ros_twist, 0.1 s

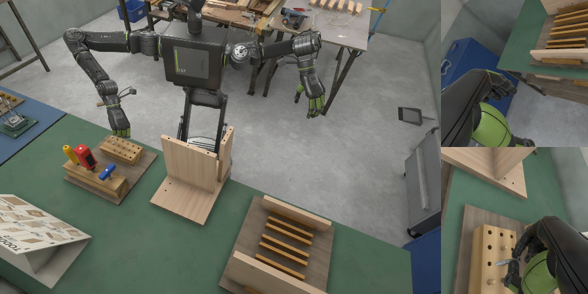R 417 -240 916, 14 -12 -98, 67 74 0, 0, tips 18 36 106, 19 54 107, 7 43 67, -10 42 61, -21 41 55. L 307 504 1159, -4 4 -100, -82 -57 1, 76, tips 15 -3 125, 21 -91 125, 4 -96 125, -12 -97 122, -28 -97 106. Base. Camera 1086 289 1778, -63 -8 -77, -19 98 6

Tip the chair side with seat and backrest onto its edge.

right_twist: {linear: {x: 0.000, y: 0.000, z: 0.000}, angular: {x: 0.00, y: 0.00, z: 0.00}}
right_gripper: {position: 0.000}
right_thumb: {thumb_x: 0.000, thumb_y: 0.000, thumb_z: 0.000}
right_index: {index_x: 0.000, index_y: 0.000, index_z: 0.000}
right_middle: {middle_x: 0.000, middle_y: 0.000, middle_z: 0.000}
right_ring: {ring_x: 0.000, ring_y: 0.000, ring_z: 0.000}
right_little: {little_x: 0.000, little_y: 0.000, little_z: 0.000}
left_twist: {linear: {x: 0.030, y: 0.005, z: -0.230}, angular: {x: -0.04, y: -0.16, z: -0.12}}
left_gripper: {position: 0.056}
left_thumb: {thumb_x: 0.000, thumb_y: -0.049, thumb_z: 0.001}
left_index: {index_x: 0.000, index_y: 0.052, index_z: 0.000}
left_middle: {middle_x: 0.000, middle_y: 0.046, middle_z: 0.000}
left_ring: {ring_x: 0.000, ring_y: 0.046, ring_z: -0.001}
left_little: {little_x: 0.000, little_y: 0.056, little_z: 0.010}
cmd_vel: {linear: {x: 0.000, y: 0.000}, angular: {z: 0.00}}
